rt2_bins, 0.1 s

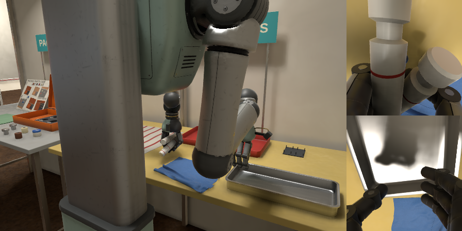R 407 -168 883, 0 0 -100, -100 3 0, 47, tips 0 -33 145, 23 32 146, 0 32 146, -23 32 147. L 456 185 847, 0 2 -100, 18 -98 -2, 0, tips 0 8 141, 23 -4 144, 0 -6 145, -23 -5 144. Base. Camera -464 -425 1281, 81 53 -24, 54 -84 -2

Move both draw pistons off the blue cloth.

0 128 128 128 128 128 128 158 128 128 128 128 128 128 128 128 128 128 128 128 130 139 127 129 128 119 255 128 128 128 128 128 128 128 128 128 128 128 128 128 128 128
